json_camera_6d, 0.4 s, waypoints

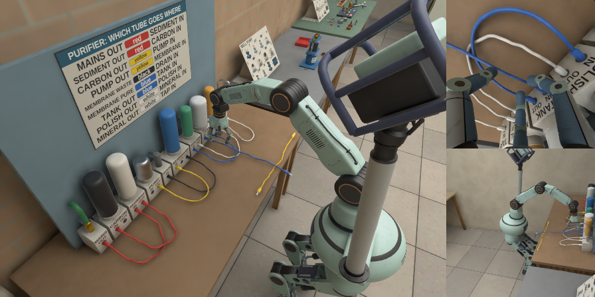R -29 -53 1370, -8 69 72, -90 -36 25, 46, tips 0 -52 147, 18 11 147, -18 10 147. Base. Camera 1766, 0 -73 -68
{"arm": {"position": [-0.029, -0.053, 1.370], "rotation": [-0.435, 0.625, -0.648, -0.897, -0.362, 0.253], "gripper": 0.046, "thumb": [0.000, -0.052, 0.147], "index": [0.018, 0.011, 0.147], "middle": [-0.018, 0.010, 0.147]}, "base": [0.000, 0.000, 0.000]}

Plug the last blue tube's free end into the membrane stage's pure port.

{"arm": {"position": [-0.030, -0.025, 1.398], "rotation": [-0.499, 0.588, -0.637, -0.864, -0.392, 0.315], "gripper": 0.046, "thumb": [0.000, -0.052, 0.147], "index": [0.018, 0.010, 0.147], "middle": [-0.017, 0.010, 0.147]}, "base": [0.000, 0.000, 0.000]}
